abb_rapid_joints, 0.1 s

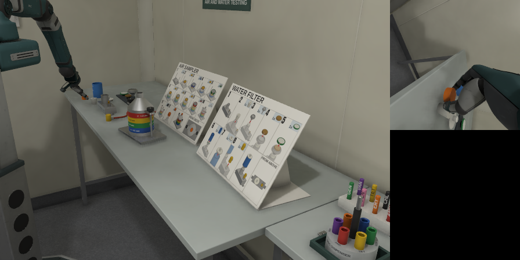R joints -20 87 64 -20 -50, 726 222 898, 48 -31 -82, 54 84 0, 20, tips 15 20 124, 15 65 126, 6 44 64. Torso joints 902. Base. Camera -800 -1024 1412, 87 33 -36, 36 -93 0
MoveAbsJ [-19.7,86.5,64.1,-19.6,-49.6], vmax, fine, tool0;
g_MoveTo 19.5;
Set_thumb [15.0,20.1,124.5];
Set_index [14.9,65.2,125.6];
Set_middle [6.2,44.1,63.6];
Set_torso [902.0];
Set_base [0.0,0.0,0.0];

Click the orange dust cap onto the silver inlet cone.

MoveAbsJ [-18.2,77.9,75.4,-22.3,-49.6], vmax, fine, tool0;
g_MoveTo 4.5;
Set_thumb [17.0,33.1,122.5];
Set_index [16.9,53.2,122.6];
Set_middle [6.2,44.8,63.1];
Set_base [-0.3,0.0,0.0];
